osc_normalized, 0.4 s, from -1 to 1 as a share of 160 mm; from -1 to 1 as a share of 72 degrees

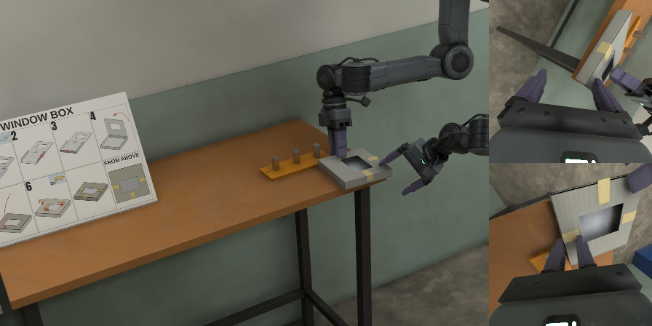R 424 -266 833, 14 27 -95, 13 95 29, 25. L 352 -112 798, 35 -67 -66, 31 -58 75, 87. Base. Camera 1454 1161 1709, -41 -79 -45, -86 50 -9

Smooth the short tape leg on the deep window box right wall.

[-0.004, -0.009, 0.001, 0.000, 0.000, 0.000, 0.46, 0.000, 0.000, 0.000, 0.000, 0.000, 0.000, -0.82, 0.000, 0.000, 0.000]
